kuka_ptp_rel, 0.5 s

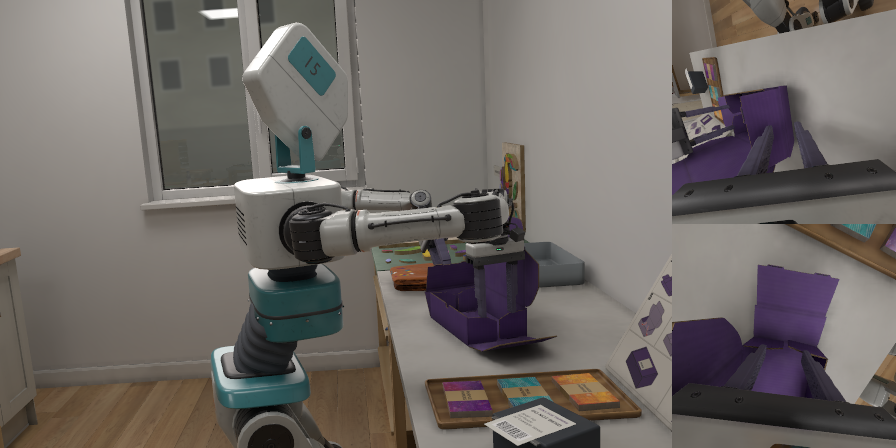R joints 94 27 -96 87 94 -86 -30, 505 -116 80, 1 0 -100, -100 2 -1, 66. L joints 82 54 -87 83 125 -68 19, 511 174 93, -2 -68 -74, 2 74 -68, 40. Torso joints 309. Base. Camera -211 -1413 559, 25 95 -17, 96 -26 -7

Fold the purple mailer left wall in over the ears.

R: PTP_REL {A1 -0.11, A2 -0.09, A3 -0.06, A4 -0.15, A5 -0.06, A6 0.08, A7 -0.06}
R: GRIP(66.0)
L: PTP_REL {A1 -1.40, A2 -5.30, A3 -0.83, A4 2.67, A5 -3.80, A6 6.14, A7 6.06}
L: GRIP(28.2)
SET_torso({t1 1.0})
